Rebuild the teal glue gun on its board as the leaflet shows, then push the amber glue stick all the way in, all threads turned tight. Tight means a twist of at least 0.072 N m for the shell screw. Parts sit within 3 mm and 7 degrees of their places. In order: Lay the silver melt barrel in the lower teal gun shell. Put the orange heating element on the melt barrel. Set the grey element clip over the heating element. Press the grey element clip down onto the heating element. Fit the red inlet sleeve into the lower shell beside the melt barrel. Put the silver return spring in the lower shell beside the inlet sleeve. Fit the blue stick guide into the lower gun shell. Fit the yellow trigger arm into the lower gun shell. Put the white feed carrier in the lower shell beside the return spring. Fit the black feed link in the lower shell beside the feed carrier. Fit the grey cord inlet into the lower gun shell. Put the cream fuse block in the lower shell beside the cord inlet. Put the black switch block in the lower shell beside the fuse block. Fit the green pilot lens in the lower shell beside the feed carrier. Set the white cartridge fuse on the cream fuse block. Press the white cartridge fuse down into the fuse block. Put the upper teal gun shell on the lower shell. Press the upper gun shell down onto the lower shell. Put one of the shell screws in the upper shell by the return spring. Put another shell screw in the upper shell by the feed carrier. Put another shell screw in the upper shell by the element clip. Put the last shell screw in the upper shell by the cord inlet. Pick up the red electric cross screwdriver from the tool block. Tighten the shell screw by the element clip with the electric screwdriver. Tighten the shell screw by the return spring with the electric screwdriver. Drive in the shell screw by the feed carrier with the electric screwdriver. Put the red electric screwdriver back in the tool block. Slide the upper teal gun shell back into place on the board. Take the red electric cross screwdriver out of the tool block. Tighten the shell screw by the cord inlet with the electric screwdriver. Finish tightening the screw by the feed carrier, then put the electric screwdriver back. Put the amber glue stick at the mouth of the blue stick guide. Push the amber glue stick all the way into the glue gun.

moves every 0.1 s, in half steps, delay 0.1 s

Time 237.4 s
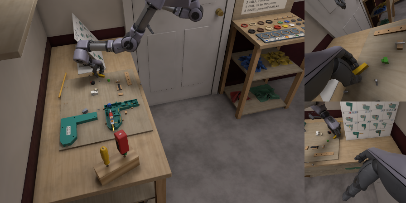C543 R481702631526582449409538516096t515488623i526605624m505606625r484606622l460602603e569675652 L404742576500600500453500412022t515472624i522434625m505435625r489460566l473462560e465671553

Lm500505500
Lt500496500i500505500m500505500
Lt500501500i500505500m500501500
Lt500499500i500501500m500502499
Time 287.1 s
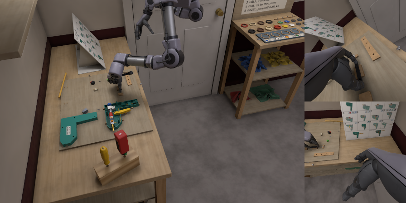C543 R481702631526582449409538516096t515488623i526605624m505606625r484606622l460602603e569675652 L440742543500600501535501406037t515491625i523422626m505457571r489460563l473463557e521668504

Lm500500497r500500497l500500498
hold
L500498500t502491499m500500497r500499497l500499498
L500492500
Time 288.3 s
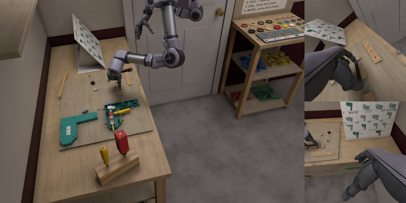C543 R481702631526582449409538516096t515488623i526605624m505606625r484606622l460602603e569675652 L440736543500600501535501406037t515491624i523422626m505456563r488457556l472460552e521666500

L498466432503500500500
L496468400
L498480385
L498488382
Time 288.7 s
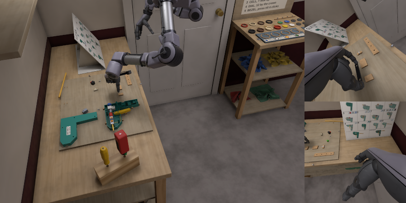C543 R481702630526582449409538516096t515488623i526605624m505606625r484606622l460602603e569675652 L440731527500600502535502406037t514491624i523422626m505456563r488457556l472460552e516650483

L496494381
L496500388502498501500
L496506388
L497518402
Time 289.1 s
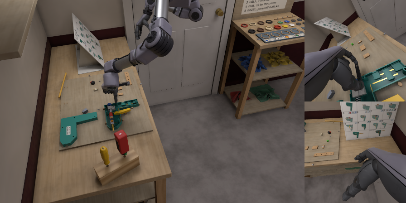C543 R481702631526582449409538516096t515488623i526605624m505606625r484606622l460602603e569675652 L439730502499600502536502407037t514491624i523422626m505456563r488457556l472460552e504627469

L497526429
L502520467
hold
L500500497
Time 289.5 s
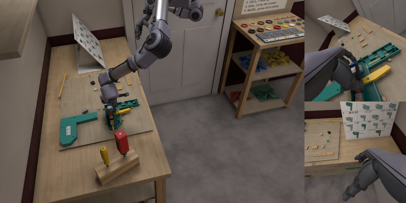C543 R481702631526582449409538516096t515488623i526605624m505606625r484606622l460602603e569675652 L439734489499600503536503407037t514491624i523422626m505456563r488457556l472460552e502630471

L500500500
hold
L500506503
L502512501
L500510500
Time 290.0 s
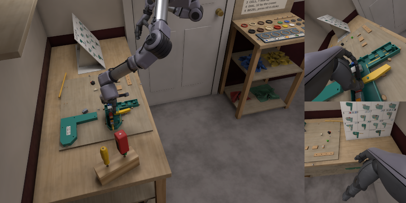C543 R481702630526582449409538516096t515488623i526605624m505606625r484606622l460602603e569675652 L439734489499600502536502407037t514491624i523422626m505456563r488457556l472460552e503631471

L498506499
L498504499
L502506501
hold
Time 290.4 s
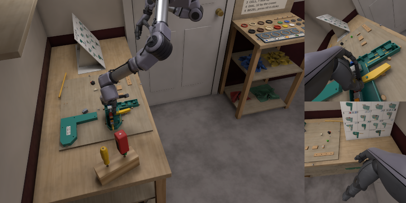C543 R481702631526582449409538516096t515488623i526605624m505606625r484606622l460602603e569675652 L439736489499600502536503407037t514491624i523422626m505456563r488457556l472460552e503633472

hold
hold
Lt501496500i500504500
Lt501500500i500501500
Lt500501500i500499500
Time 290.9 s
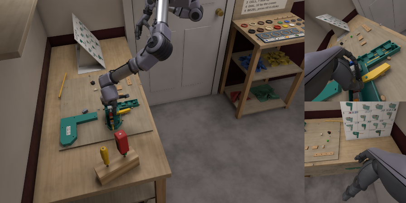C543 R481702631526582449409538516096t515488623i526605624m505606625r484606622l460602603e569675652 L439736489499600502536502407037t515491624i523421626m505456563r488457556l472460552e504634472

hold
Lt500501500i500499500
Lt500501500i500499500
Lt500504500i501495500m500500501
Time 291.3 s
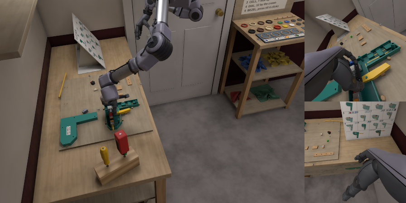C543 R481702631526582449409538516096t515488623i526605624m505606625r484606622l460602603e569675652 L439736489499600502536502407040t515493624i523420626m505456563r488457556l472460552e504634472

Li501494500m500501505r500502504l500501504
Lt500502500m500500506r500501505l501502505
Lt500499500m500500506r500501505l500502505
Lt500498500m500500506r500501505l500501504
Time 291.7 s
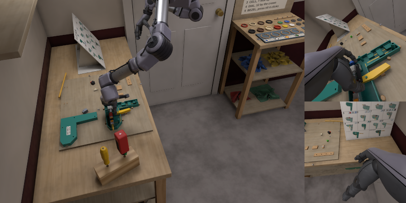C543 R481702631526582449409538516096t515488623i526605624m505606625r484606622l460602603e569675652 L439736489499600502536502407046t515496624i524414626m505456569r488458560l473462556e503634472

Lr500501505
L498494499502500501500r500501504l500500502
L498486499m500500501
L501474498
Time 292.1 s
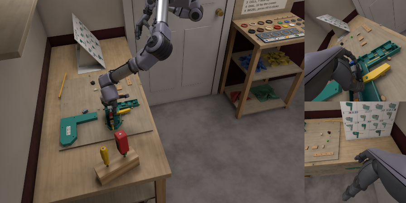C543 R481702631526582449409538516096t515488623i526605624m505606625r484606622l460602603e569675652 L439736489499600503536503407044t515494624i524414626m505456574r489459565l473463559e503633472

L501462498
L500464500
hold
hold
